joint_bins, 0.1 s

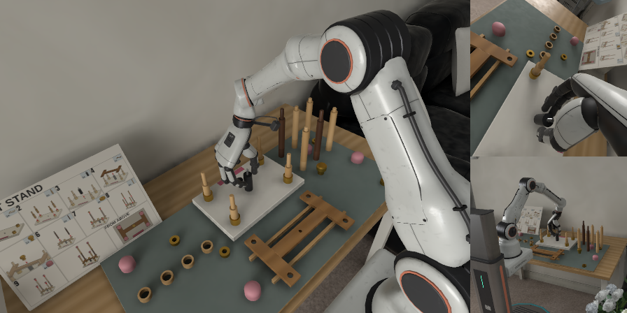R joints 12 36 91 4 66 -125, 623 -80 106, -4 -32 -95, 13 94 -32, 34, tips 21 39 176, 33 94 178, 9 94 178, -14 57 94, -30 55 84. Torso joints 496. Base. Camera 84 351 781, 62 -45 -65, -65 -76 -9

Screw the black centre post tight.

128 128 128 128 128 128 58 128 130 128 128 126 128 128 126 128 128 128 128 128 128 128 128 128 128 128
